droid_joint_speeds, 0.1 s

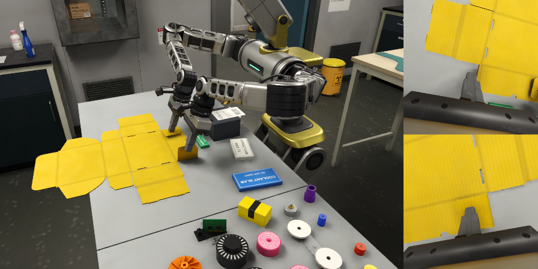R joints 105 28 -112 119 -107 72 95, 418 -72 24, 35 0 -94, 0 -100 0, 0. L joints 111 44 -110 125 -101 74 82, 418 147 70, 34 0 -94, 0 -100 0, 0. Torso joints 346. Base. Camera 659 970 623, -28 -81 -51, -94 34 -2

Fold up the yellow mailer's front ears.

[-0.03, -0.01, -0.02, 0.00, -0.05, -0.02, 0.02, 1.00, -0.11, -0.55, 0.04, -0.19, -0.03, -0.01, 0.38, 1.00, 0.016, 0.000, 0.000, 0.00]
